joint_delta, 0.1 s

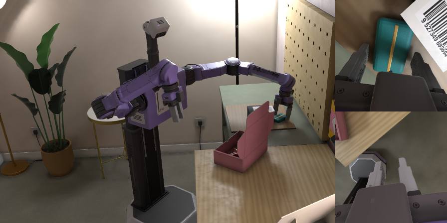R joints 136 62 78 93 -18 -137 75, 479 -335 348, 18 2 -98, 18 -98 1, 28. L joints 97 60 71 59 -40 -100 -76, 562 488 31, -4 -17 -98, -97 23 0, 78. Torso joints 662. Base. Camera 1441 -1451 1063, -61 67 -42, 76 64 -8

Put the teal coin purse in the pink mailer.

L493502497506494518494500 B500500500
